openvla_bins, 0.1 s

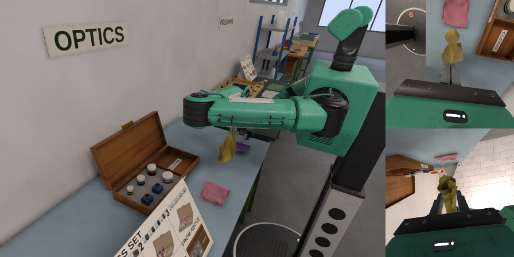R 259 64 1314, -47 55 -69, 88 28 -38, 34. L 198 16 1146, -5 87 48, -89 -26 38, 2. Base. Camera 829, 6 -87 -48

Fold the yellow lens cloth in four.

126 128 126 127 123 126 78 128 128 128 128 128 128 12 128 128 128
